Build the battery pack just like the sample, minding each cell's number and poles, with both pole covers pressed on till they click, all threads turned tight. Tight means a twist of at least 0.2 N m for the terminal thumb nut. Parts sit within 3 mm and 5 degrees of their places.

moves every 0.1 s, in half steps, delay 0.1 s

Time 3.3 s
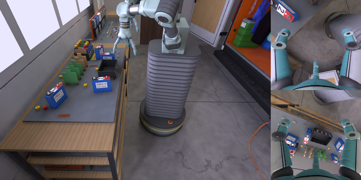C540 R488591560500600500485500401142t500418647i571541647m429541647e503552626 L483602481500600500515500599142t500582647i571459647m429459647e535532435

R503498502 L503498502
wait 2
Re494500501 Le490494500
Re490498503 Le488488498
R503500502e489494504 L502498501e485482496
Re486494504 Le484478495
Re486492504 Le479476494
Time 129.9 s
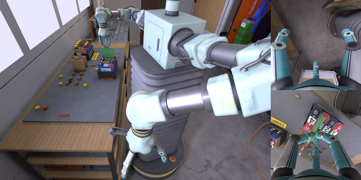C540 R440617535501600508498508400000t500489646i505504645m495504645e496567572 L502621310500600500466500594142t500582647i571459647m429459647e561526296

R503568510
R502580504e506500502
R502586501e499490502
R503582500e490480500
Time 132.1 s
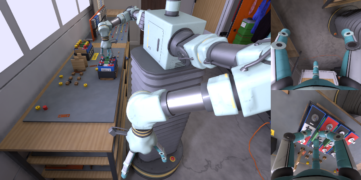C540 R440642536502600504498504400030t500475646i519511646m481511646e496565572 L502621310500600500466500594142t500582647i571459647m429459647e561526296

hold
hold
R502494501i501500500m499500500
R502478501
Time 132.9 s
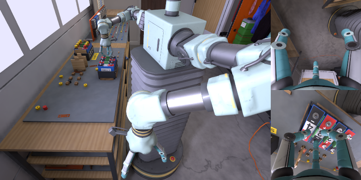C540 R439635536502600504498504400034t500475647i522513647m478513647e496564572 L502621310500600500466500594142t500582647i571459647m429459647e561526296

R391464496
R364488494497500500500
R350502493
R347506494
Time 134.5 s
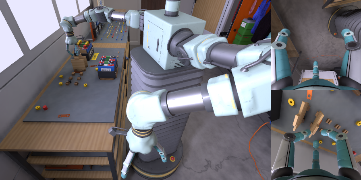C540 R373634534500600500499500400034t500475647i522513647m478513647e442559534 L502621310500600500466500594142t500582647i571459647m429459647e562526296

hold
hold
R503498500
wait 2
R504514498
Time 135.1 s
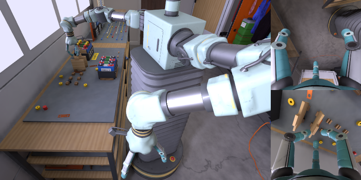C540 R373635534500600500499500400034t500475647i522513647m478513647e442559534 L502621310500600500466500594142t500582647i571459647m429459647e562526296

R504530498
R504544498
R504546501
R504534501
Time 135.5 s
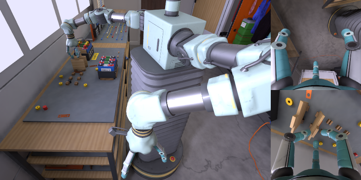C540 R373640534500600500499500400034t500475647i522513647m478513647e441562533 L502621310500600500466500594142t500582647i571459647m429459647e562526296

hold
hold
hold
hold
hold
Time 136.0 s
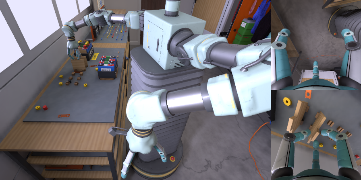C540 R373643534500600500499500400034t500475647i522513647m478513647e441564533 L502621310500600500466500594142t500582647i571459647m429459647e562526296

hold
R504496498
hold
R504496498
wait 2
Rt500506500i496498500m504498500
hold
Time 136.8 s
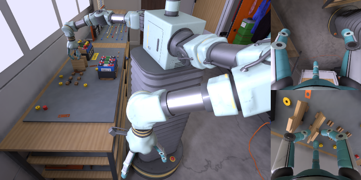C540 R373643534500600500499500400033t500476647i521512647m479512647e441563533 L502621310500600500466500594142t500582647i571459647m429459647e562526296

Rt500506500i496498500m504498500
Rt500506500i496497500m504497500
Rt500506500i496497500m504497500
Rt500506500i496497500m504497500
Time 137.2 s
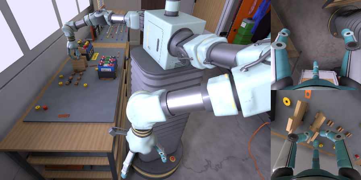C540 R373643534500600500499500400020t500484647i516509647m483509647e441564533 L502621310500600500466500594142t500582647i571459647m429459647e562526296

Rt500506500i496498500m505498500
Rt500501500i498499500m505497500
Rt500500499i500500499m505497500
Ri501500499m505496499
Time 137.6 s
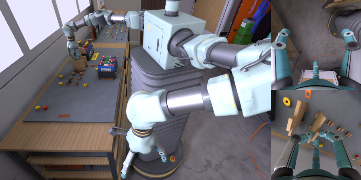C540 R373643534500600500499500400014t500486648i514509647m488508648e441563533 L502621310500600500466500594142t500582647i571459647m429459647e562526296

Rt500508497i494496497m505496497
Rt500517492i484490491m514491490
Rt500523487i476485484m522486483
Rt500523486i478485484m522484482
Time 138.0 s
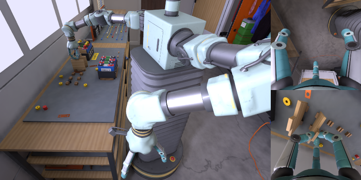C540 R373643534500600500499500400005t500488647i507508644m494508644e441564533 L502621310500600500466500594142t500582647i571459647m429459647e562526296

Rt500523486i484485487m517484485
Rt500522487m516484486
R503494500i485484487m515483486
R503490500
R503482500
R504472498i486483488m515482486
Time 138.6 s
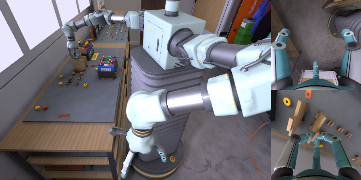C540 R373642534500600500499500400004t500489646i506507643m494507644e441563533 L502621310500600500466500594142t500582647i571459647m429459647e562526296

R504460498
R504446498
R506422499i487483488m514482487
R507392498
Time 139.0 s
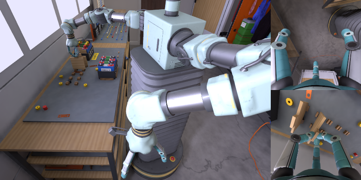C540 R373635534500600500499500400004t500488647i506506644m494506644e442559535 L502621310500600500466500594142t500582647i571459647m429459647e562526296

R520366491
R541352484t500524486i488483488m512482487
R569360471
R599384459
